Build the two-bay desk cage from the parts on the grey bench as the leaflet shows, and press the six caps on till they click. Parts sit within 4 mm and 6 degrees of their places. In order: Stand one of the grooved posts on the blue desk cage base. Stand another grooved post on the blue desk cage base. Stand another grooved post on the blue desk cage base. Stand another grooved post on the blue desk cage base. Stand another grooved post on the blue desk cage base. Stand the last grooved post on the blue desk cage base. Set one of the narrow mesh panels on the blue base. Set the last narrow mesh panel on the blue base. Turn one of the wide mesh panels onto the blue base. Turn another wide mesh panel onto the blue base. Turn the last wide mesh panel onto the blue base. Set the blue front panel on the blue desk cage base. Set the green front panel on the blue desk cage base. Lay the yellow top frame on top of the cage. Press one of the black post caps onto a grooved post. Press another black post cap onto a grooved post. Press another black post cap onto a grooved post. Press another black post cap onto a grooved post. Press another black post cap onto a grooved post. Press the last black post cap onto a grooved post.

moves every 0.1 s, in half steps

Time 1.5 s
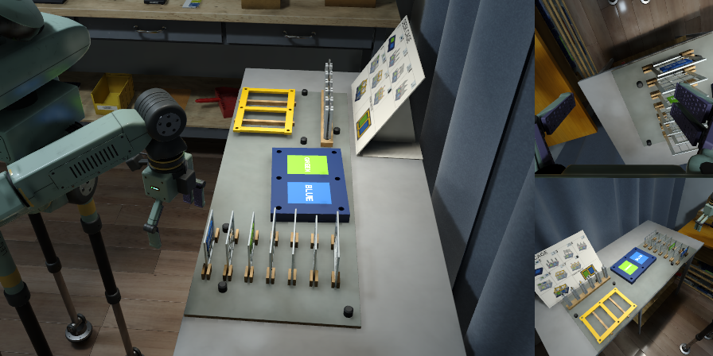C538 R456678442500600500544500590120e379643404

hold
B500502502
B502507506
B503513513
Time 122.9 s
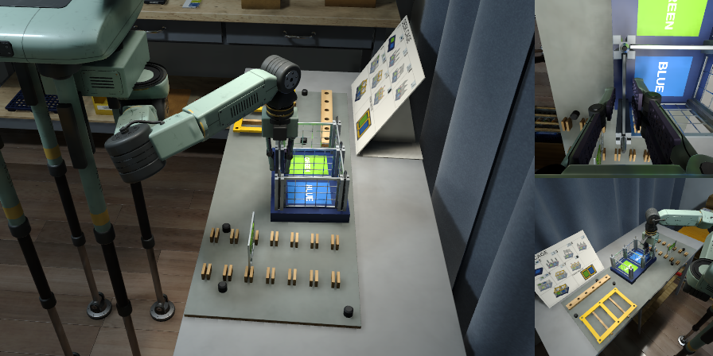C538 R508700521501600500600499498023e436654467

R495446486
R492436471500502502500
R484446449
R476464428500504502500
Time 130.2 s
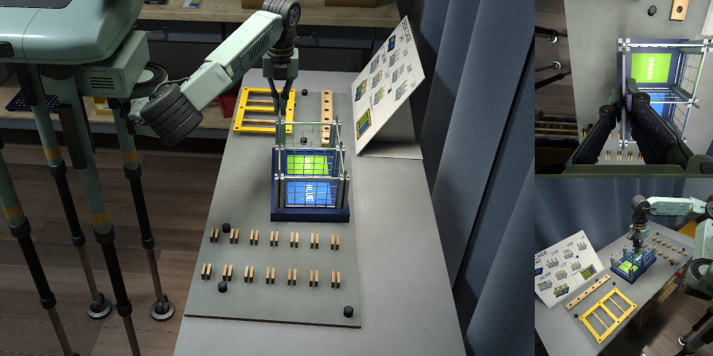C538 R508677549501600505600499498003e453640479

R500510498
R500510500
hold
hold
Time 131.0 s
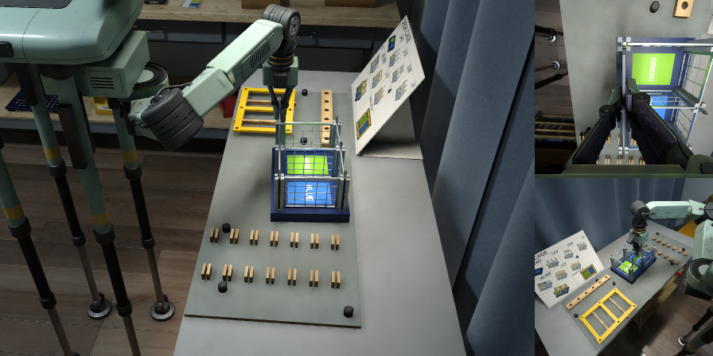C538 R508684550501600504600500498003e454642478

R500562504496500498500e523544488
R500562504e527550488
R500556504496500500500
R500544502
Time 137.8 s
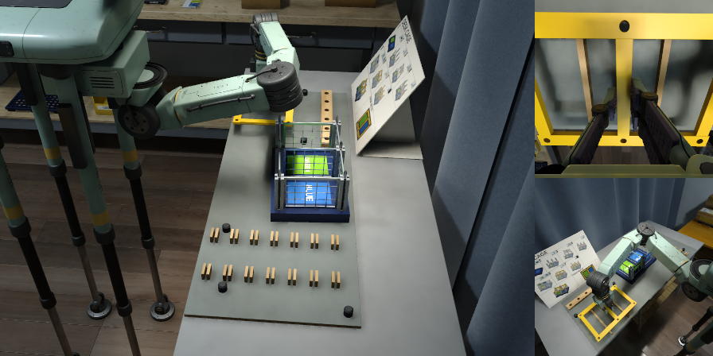C538 R500717627500600500492500400017e508657537

R503442492
R505424484
R509416469e484470473
R516416452e481474459
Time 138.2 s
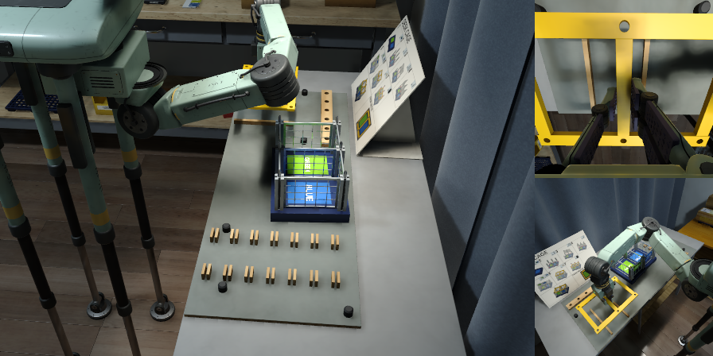C538 R501701622500600501492501400017e505651533

R519430436e477482446
R524442422498498500500e474490434
R527458413e472498428
R529470409e469506422
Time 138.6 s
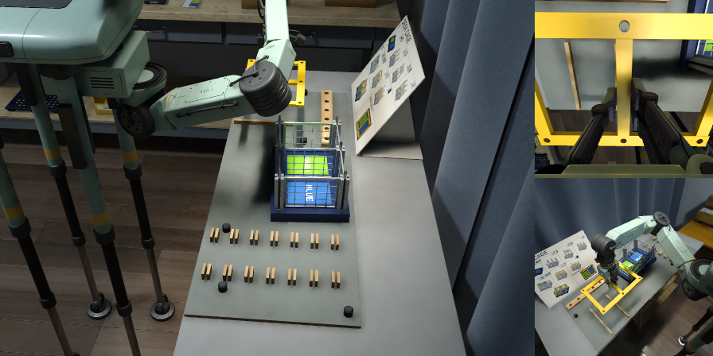C538 R506689604500600500493500400017e499648519

R530480403500498500500e467516420
R530490403e468524426
R530496403498498500500e454506426
R530500403e442492427
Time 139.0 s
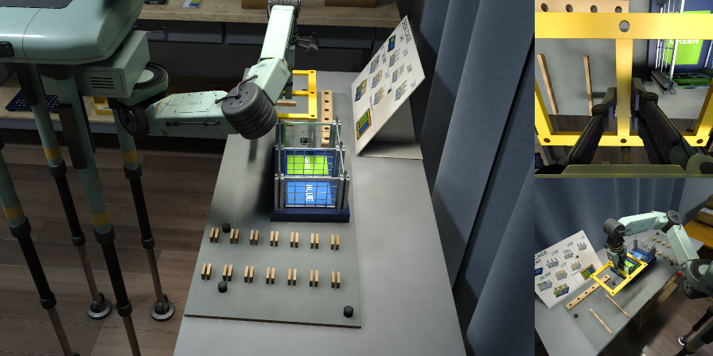C538 R513687583500600501494501400017e491652501

R530498403
R530498403498498500500e445502440
R530500401e437492445
R530500403e446504450
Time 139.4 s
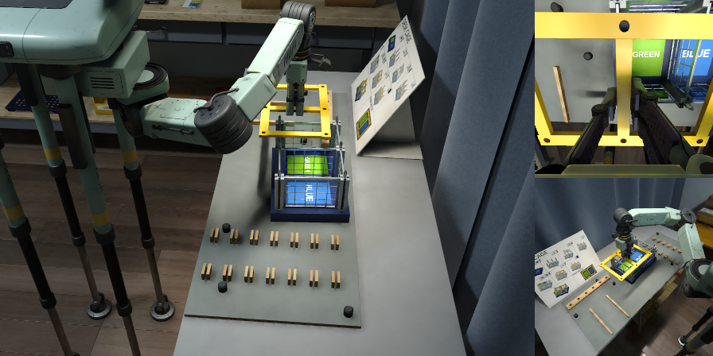C538 R519687561500600500496500400017e478651488

R530500405e446498458
R528502407500498500500e443488465
R525502418
R522502428
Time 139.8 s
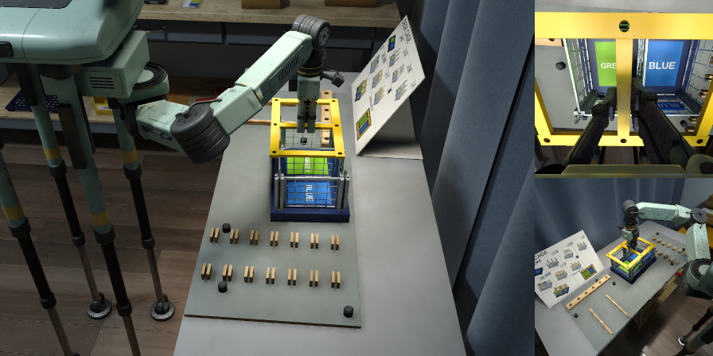C538 R525687542500600501497501400017e467652479

R516508447
R511510465498498500500
R507510483
R502512496
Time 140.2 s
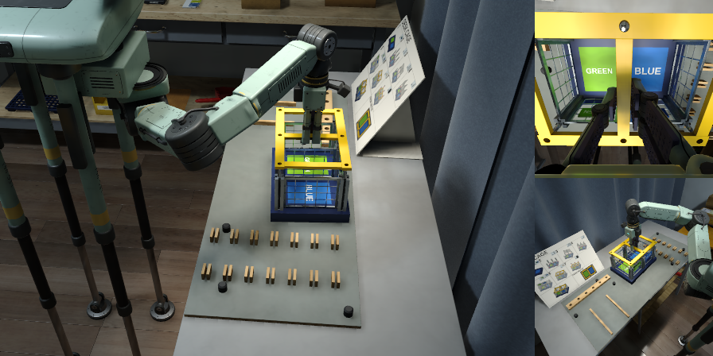C538 R528690535500600500497500400017e464654477

hold
hold
hold
R500500502
R500504502502500498500
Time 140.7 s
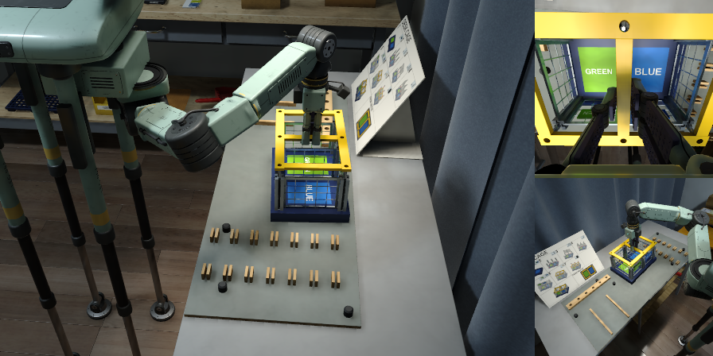C538 R528690535500600500497500400017e464655477

R500508502
R500508500
R500508500
R500510500e494490500
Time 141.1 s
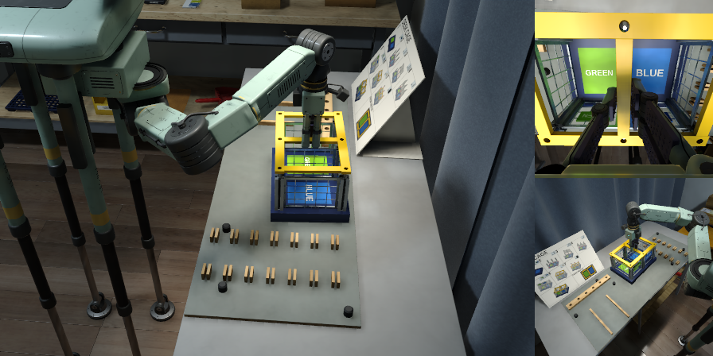C538 R528693535501600501498501400017e463656476

R500510500e490482501
R498508498e490484501
R498508500e492490501
R500510500
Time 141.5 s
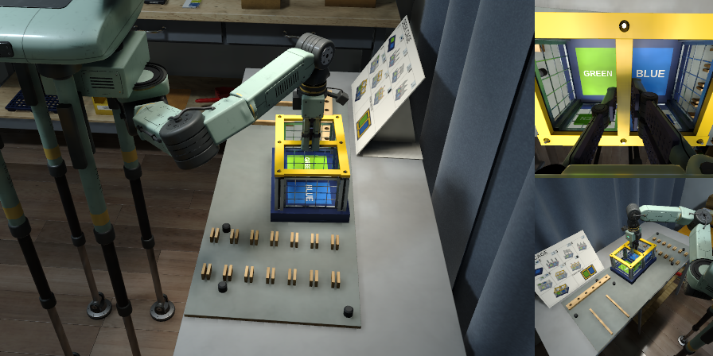C538 R527695535501600500497500400017e461653476

R500510500
R500508500
R500506500
hold
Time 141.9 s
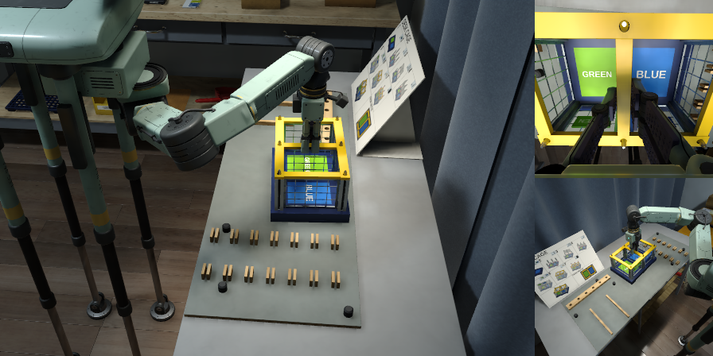C538 R527697535500600500497500400017e461654476

hold
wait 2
R500502500500500500520
hold
hold
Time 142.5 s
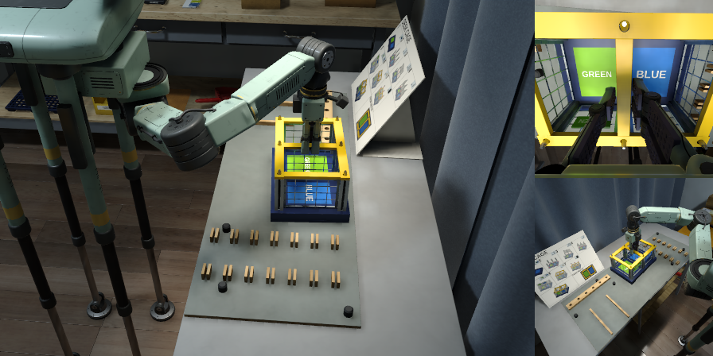C538 R527697535500600500497500400023e462654476

hold
hold
hold
R500490502
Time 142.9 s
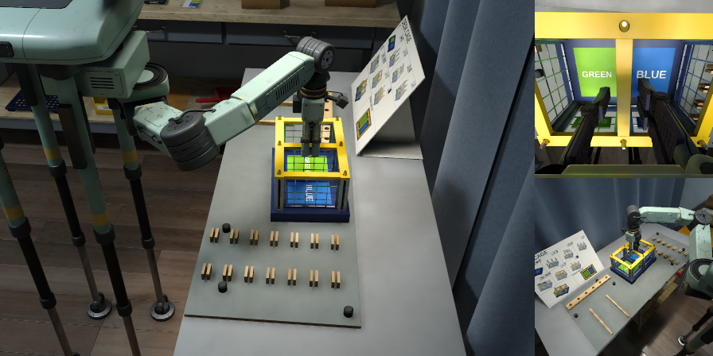C538 R527697535500600500497500400038e462654476

R500476504
R500462518
R499456540
R501464564500500500497
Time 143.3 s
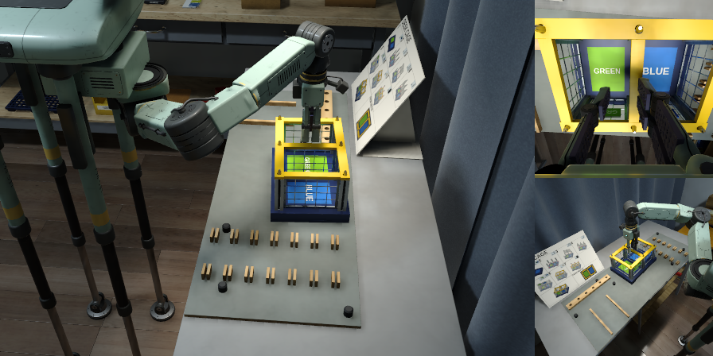C538 R527689542500600500497500400037e464649479

R501478588500498500500
R500494602
R499506604
R500514602500498500500e559494553
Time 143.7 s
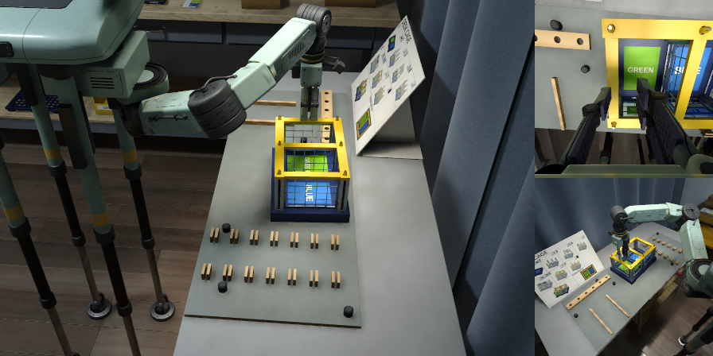C538 R528687561500600500498500400035e475644490

R501520604e573520556
R500528596e567526555
R499536584e550516550
R499542562
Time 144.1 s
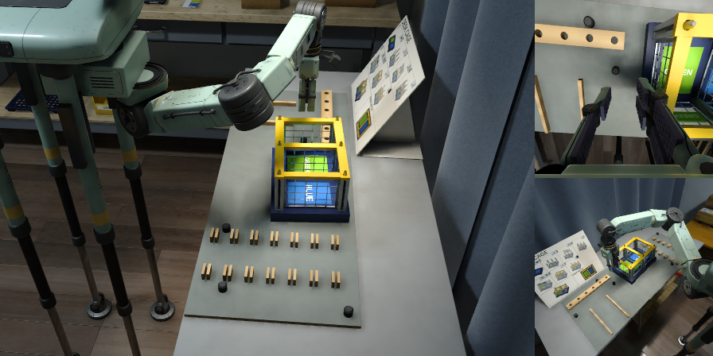C538 R528693582500600499499499400034e489647502

R501552536502498500500
R501564514
R500578502
R500578500
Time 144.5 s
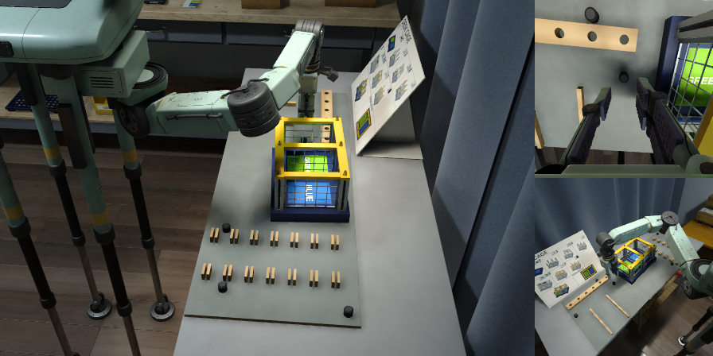C538 R528710587500600500500500400034e493652504

R500568500
R500550500
R500530498
R500514498
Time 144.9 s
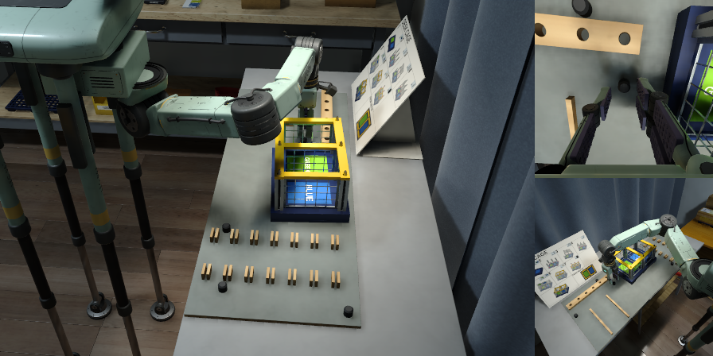C538 R528719587500600500500500400035e494657503

hold
R500500500
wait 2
R500514500
R500528500
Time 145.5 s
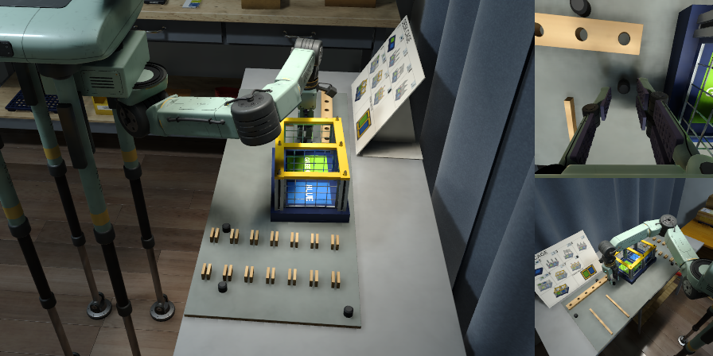C538 R528720587500600500500500400034e494658503

R500526502
R500516500500500498474
R500508500
R500504500500500500500
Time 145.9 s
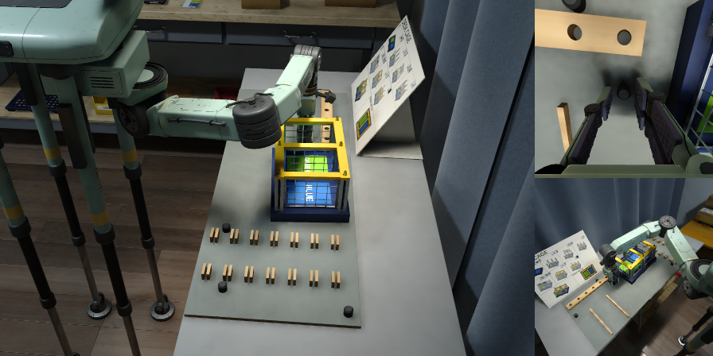C538 R528725587501600500500500400027e495660503

hold
hold
hold
R500488500
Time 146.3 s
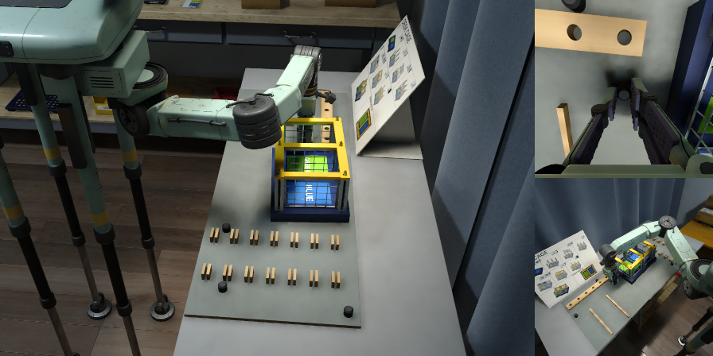C538 R528725587500600500500500400018e495660503

R500478500
R500472500
R500472500
R500482500
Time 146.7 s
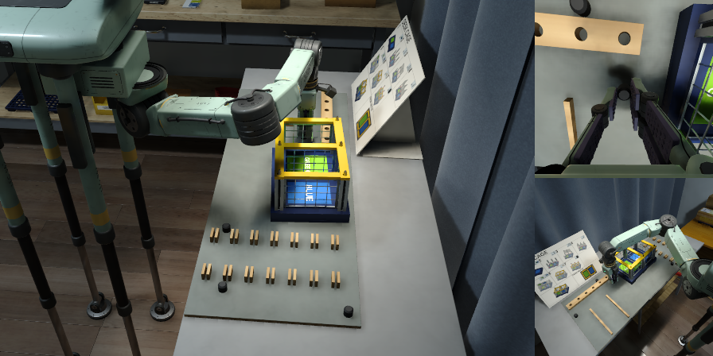C538 R528720587501600500500500400018e494657503

hold
hold
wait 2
R500484500
R500464500
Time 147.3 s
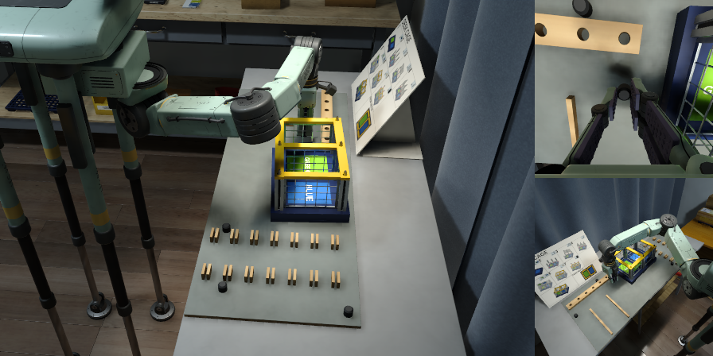C538 R528718587500600500500500400018e494656503

R500438498
R498418494e488470503
R487408483
R473406470
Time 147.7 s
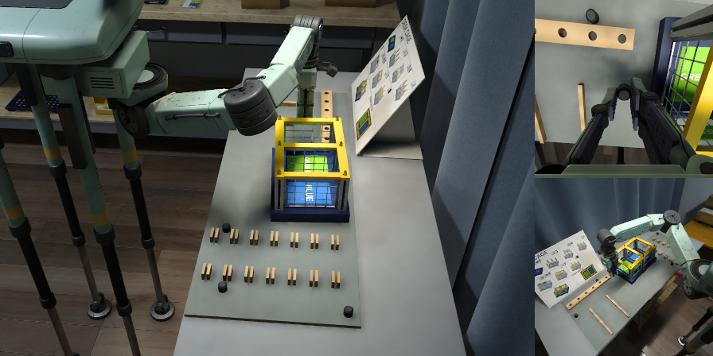C538 R527704586501600500500500400018e490650503

R458418453
R447434440
R445454438
R449468444
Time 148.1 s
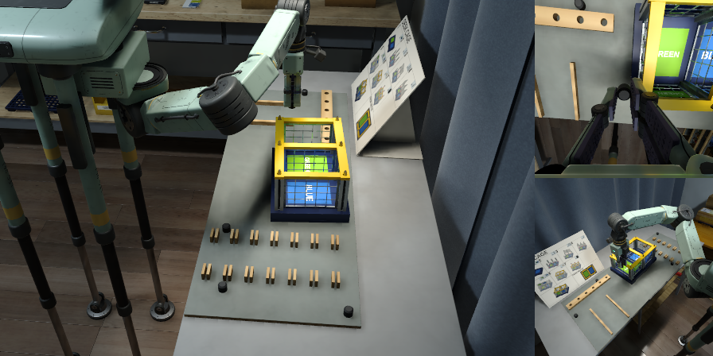C538 R516686574502600501500501400018e479644493

R460486453
R471502464
R482514481
R494516495
